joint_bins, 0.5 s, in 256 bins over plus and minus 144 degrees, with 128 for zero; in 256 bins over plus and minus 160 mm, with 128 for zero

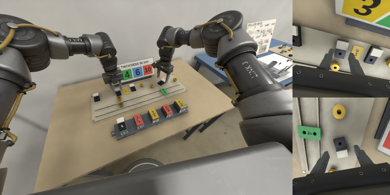R joints 106 12 -130 61 -65 31 18, 660 -228 902, 0 0 -100, 84 54 0, 68. L joints 107 3 -122 71 -65 26 -8, 612 99 904, 0 0 -100, 24 -97 0, 42. Torso joints 673. Base. Head -10 50. Camera 126 -14 1364, 63 -11 -77, -17 -99 0

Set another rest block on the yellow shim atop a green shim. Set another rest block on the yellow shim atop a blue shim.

125 129 131 127 127 125 127 98 126 128 128 128 129 126 129 97 128 128 128 128 128 128
